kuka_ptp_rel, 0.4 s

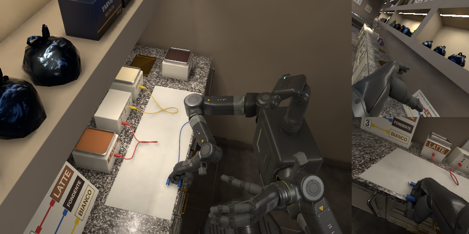R joints 81 16 -87 119 37 -98 119, 422 45 897, 9 28 -95, 96 -28 0, 8, tips 17 31 106, 18 63 108, 6 43 74, -10 40 66, -22 39 60. L joints 35 100 32 128 65 -77 126, 365 380 1397, 92 -35 -16, -38 -90 -21, 96, tips 15 12 123, 21 -106 124, 4 -106 125, -13 -107 122, -28 -104 102. Torso joints 254. Base. Camera 518 755 2046, -6 -70 -71, -100 4 4

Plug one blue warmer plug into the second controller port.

R: GRIP(1.9)
R: SET_index({index_x 0.0, index_y -5.5, index_z -0.2})
